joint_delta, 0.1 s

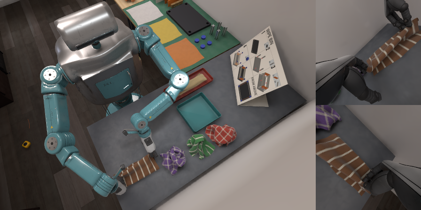R joints 81 25 -67 56 67 -90 27, 588 -227 818, -59 0 -81, 81 0 -59, 0, tips 16 46 122, 22 57 125, 4 54 123. L joints 85 11 -93 92 42 -81 86, 533 -15 812, -9 0 -100, -100 -1 9, 70, tips 15 -4 125, 20 -89 125, 4 -90 125. Torso joints 235. Base. Camera 757 -40 1781, -40 19 -90, 51 86 -5

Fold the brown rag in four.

R500496500489507489489500t502517491i498486494m501497499 L496502498506496498505499t500501500i499503501m501498500 B500500500
